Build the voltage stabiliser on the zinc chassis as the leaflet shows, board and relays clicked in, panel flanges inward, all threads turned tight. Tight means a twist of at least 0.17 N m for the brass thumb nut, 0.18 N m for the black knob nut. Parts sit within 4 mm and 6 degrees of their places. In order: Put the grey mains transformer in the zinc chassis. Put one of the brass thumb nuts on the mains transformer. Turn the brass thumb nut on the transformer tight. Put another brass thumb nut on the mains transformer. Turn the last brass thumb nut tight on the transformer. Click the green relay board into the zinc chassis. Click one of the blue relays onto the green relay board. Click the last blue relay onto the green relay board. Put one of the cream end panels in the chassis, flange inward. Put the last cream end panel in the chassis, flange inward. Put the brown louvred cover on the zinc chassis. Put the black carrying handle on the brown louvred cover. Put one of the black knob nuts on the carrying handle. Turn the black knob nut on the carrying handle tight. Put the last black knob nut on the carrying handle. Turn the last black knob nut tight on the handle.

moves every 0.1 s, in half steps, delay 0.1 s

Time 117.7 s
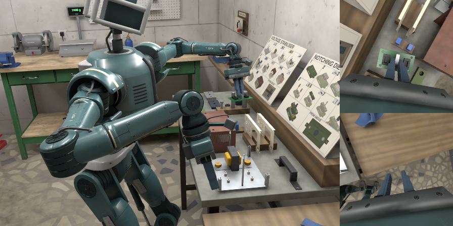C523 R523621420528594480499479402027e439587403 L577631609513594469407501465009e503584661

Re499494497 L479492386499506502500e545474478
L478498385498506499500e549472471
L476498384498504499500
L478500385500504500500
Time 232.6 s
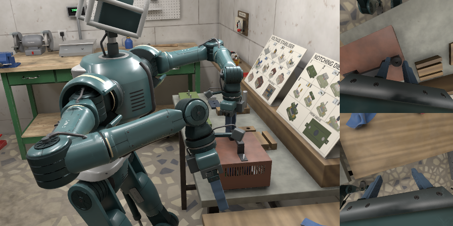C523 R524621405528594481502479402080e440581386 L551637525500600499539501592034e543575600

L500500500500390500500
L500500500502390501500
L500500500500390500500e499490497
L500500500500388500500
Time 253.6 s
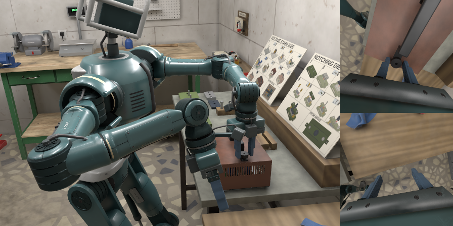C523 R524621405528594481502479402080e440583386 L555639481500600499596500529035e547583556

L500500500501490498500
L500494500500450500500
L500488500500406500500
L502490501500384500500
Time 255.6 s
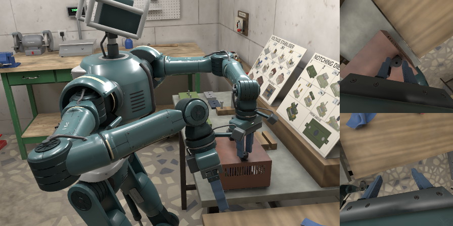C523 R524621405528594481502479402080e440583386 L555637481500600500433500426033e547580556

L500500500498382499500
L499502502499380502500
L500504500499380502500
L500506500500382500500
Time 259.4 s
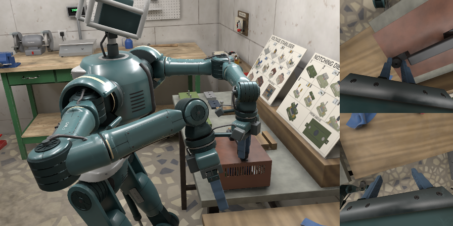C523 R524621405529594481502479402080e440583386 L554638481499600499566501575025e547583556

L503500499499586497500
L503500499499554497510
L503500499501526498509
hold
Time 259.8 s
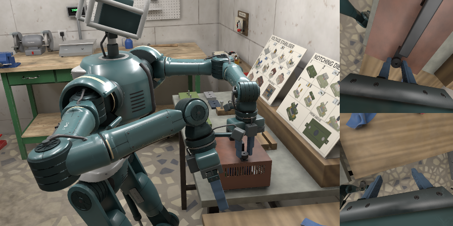C523 R524621405528594481502479402080e440583386 L555638481500600499596500529033e547583557

hold
L500500500498490499500
L500496500498450499500
L500492500500406500500e499486502
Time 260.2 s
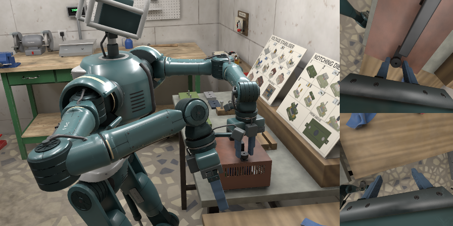C523 R524621405528594481502479402080e440583386 L555638481500600499594500534034e547583556

L498494499500386500500
L498498499499382502500
L500500500497380501500
L502500501498380499500
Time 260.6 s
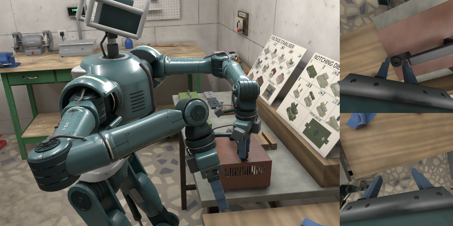C523 R524621405529594481502479402080e440583386 L554637481500600500547500588034e547581556

L500500500500380500500
L500500500499382502500
L500500500500382500500
L500500500500380500500
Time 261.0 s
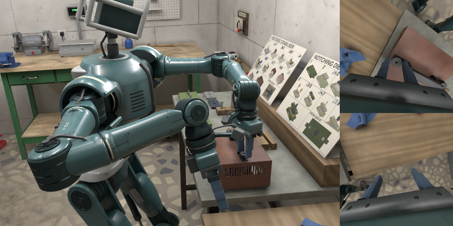C523 R524621405528594481502479402080e440583386 L555637481500600499451500587034e547581556

L500500500498382499500
L500500500498380499500
L500500500500380500500
L500500500500382500500
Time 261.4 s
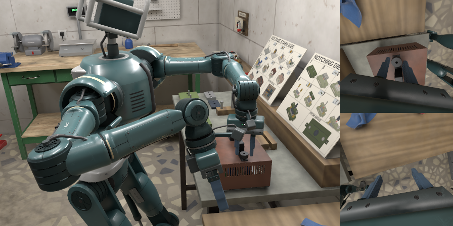C523 R524621405528594481502479402080e440583386 L555637481500600499401500516034e547581556

L500500500498382499500
L500500500498380499500
L500500500499380502500
L500500500499382502500
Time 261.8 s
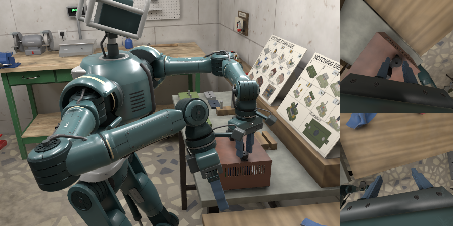C523 R524621405528594481502479402080e440583386 L555637481500600499418500443034e547580556

L500500500500380500500
L500500500500380500500
L500502500500382500500
L500504500500382500500e499492502
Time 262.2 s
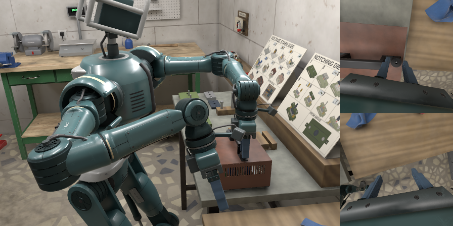C523 R524621405528594481502479402080e440583386 L555637481500600499493499400034e547580556

L500504500500380500500
L500504500498386499500
L500504500500414500500
L500502500500448500486
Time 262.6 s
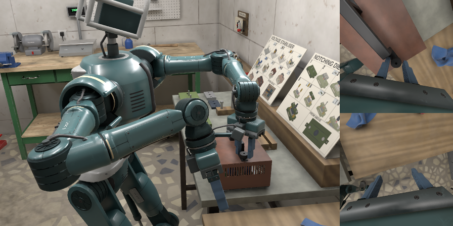C523 R524621405528594481502479402080e440583386 L555638481500600499577499437034e547578556

L500500500500476500500
L500500500500492500500
hold
hold
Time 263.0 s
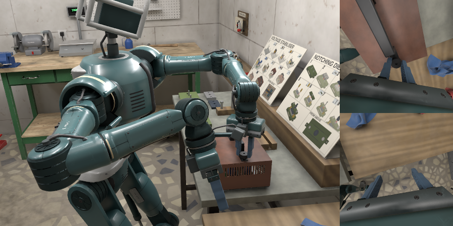C523 R524621405528594481502479402080e440583386 L555638481500600500587500451025e547578556

L501500498500502500494
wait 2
L501500498500550500500
L501500498500600500500
L500500500500620500500
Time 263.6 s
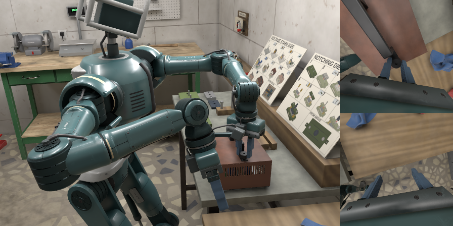C523 R524621405528594481502479402080e440583386 L555638481500600499572500431025e547578556

L500500500500620500500
L500500500500620500500
L500500500500620500500
L500500500501618498500
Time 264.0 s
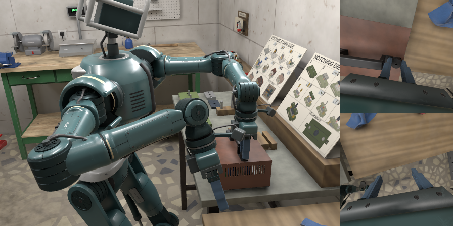C523 R524621405528594481502479402080e440583386 L555638481500600499491499400025e547580556

L500500500501618498500
L500500500503620499500
L499500502503620499500
L501500503501620498500
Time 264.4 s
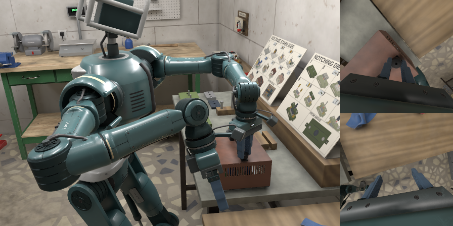C523 R524621405528594481502479402080e440583386 L555638481500600499417499444025e547581556

L501500503501620498500
L501500503501618498500
L502500501501618498500
L502500501501620498500
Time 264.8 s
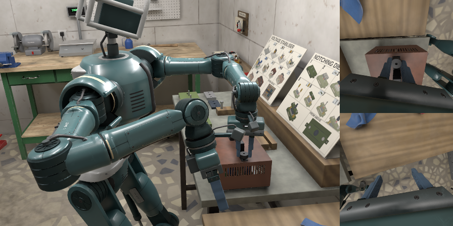C523 R524621405528594481502479402080e440583386 L554638481499600499404500529025e547582556

L502500501501620498500
L504500502501620498500
L504500502501618498500
L504500502501618498500
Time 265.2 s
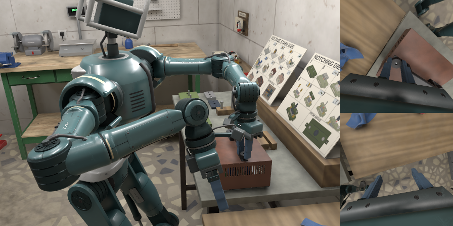C523 R524621405529594481502479402080e440583386 L554639481500600499463500593025e547582556

L504500502501618498500
L504500500501620498500
L503500499501620498500
L503500499501618498500
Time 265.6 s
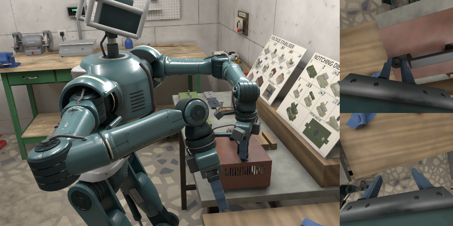C523 R524621405529594481502479402080e440583386 L554639481499600499538501592025e547583557

L503500499501614498500
L503500499501586498500
L503500499501552498510
L503500499499524497508
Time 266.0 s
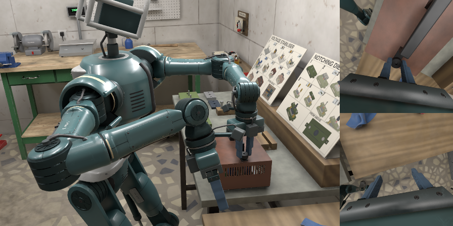C523 R524621405529594481502479402080e440583386 L554639481499600500594501534025e547583556

hold
L500498500500502500500
L500498500500492500500
L500496500500450500500
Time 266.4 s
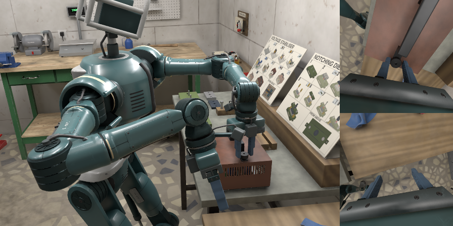C523 R524621405528594481502479402080e440583386 L555638481500600499596500528033e547583557

L500492500500406500500
L500494500500390500500
L500498500500388500500
L500500500500390500500e499490502
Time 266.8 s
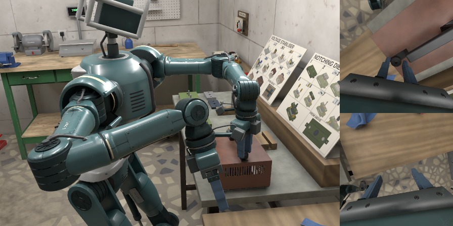C523 R524621405528594481502479402080e440583386 L555637481500600500558500581033e547582556

L500500500498390499500
L498500499497390501500
L500500500499390502500
L500500500500390500500
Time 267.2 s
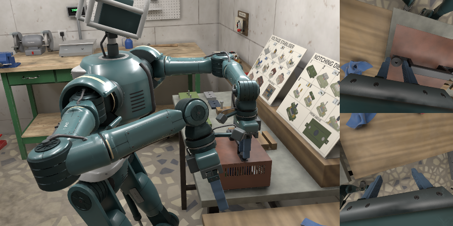C523 R524621405528594481502479402080e440583386 L555637481500600499480501598033e547581556

L500500500500392500500
L500500500498392499500
L500500500498390499500
L500500500500388500500
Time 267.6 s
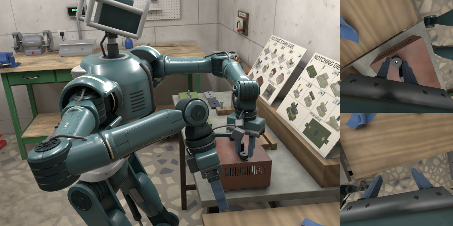C523 R524621405528594481502479402080e440583386 L555637481500600499415501553033e547581556

L500500500500388500500
L500500500500390500500
L500500500498392499500
L500500500498390499500
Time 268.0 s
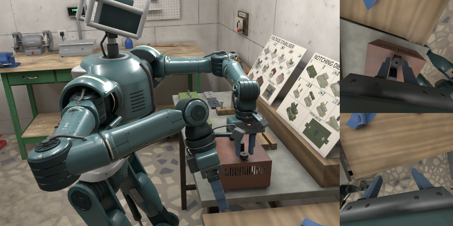C523 R524621405528594481502479402080e440583386 L555637481500600500404500473033e547580556

L500500500499390502500
L500500500499390502500
L500502500500390500500
L500502500500386500500
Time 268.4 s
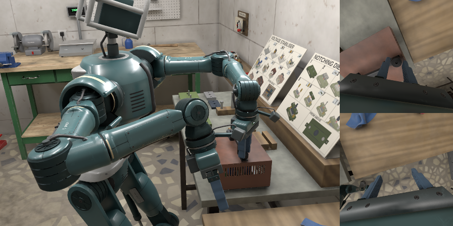C523 R524621405528594481502479402080e440583386 L555637481500600499454499411033e547580556

L500504500500382500500e499492497
L500504500500380500500
L500504500498386499500
L500504500500414500500
